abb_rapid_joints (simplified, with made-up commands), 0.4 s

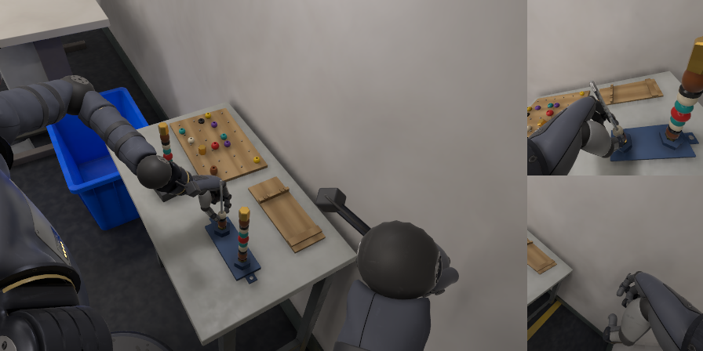R joints 132 82 -106 113 -94 79 -148, 478 -391 385, 0 0 -100, 100 0 0, 21, tips 16 22 106, 17 73 107, 6 44 74, -10 40 66, -22 39 59. L joints 60 39 -91 122 17 -73 110, 472 43 88, 9 -36 -93, -98 -17 -3, 8, tips 15 -32 124, 15 -64 125, 7 -45 62, -11 -42 56, -22 -42 51. Torso joints 726. Base. Camera 143 -465 895, 45 50 -74, 78 -62 6
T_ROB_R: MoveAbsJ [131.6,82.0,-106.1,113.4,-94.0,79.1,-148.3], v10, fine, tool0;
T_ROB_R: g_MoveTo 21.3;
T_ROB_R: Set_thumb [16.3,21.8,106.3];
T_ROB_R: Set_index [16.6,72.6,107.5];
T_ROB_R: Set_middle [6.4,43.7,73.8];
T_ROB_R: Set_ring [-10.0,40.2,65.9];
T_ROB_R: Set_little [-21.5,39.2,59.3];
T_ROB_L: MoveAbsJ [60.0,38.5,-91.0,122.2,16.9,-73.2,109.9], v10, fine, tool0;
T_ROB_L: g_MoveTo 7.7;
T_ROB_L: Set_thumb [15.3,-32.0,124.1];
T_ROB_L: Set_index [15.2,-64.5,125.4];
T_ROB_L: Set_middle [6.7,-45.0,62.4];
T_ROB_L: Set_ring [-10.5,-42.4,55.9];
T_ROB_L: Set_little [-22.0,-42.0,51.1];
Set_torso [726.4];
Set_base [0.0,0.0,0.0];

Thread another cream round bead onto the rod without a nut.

T_ROB_R: MoveAbsJ [131.6,82.0,-106.0,113.5,-93.9,79.1,-148.2], v10, fine, tool0;
T_ROB_R: g_MoveTo 21.1;
T_ROB_R: Set_thumb [16.5,22.5,106.0];
T_ROB_R: Set_index [17.2,72.7,107.4];
T_ROB_R: Set_middle [6.5,43.6,73.3];
T_ROB_R: Set_ring [-10.1,40.3,65.4];
T_ROB_R: Set_little [-20.8,38.6,59.5];
T_ROB_L: MoveAbsJ [60.7,41.3,-90.2,124.1,18.4,-72.6,108.8], v30, fine, tool0;
T_ROB_L: g_MoveTo 17.6;
T_ROB_L: Set_thumb [15.2,-23.7,124.2];
T_ROB_L: Set_index [15.2,-71.5,125.5];
T_ROB_L: Set_middle [6.7,-44.0,65.4];
T_ROB_L: Set_ring [-10.5,-41.4,57.9];
T_ROB_L: Set_little [-21.4,-41.3,51.2];
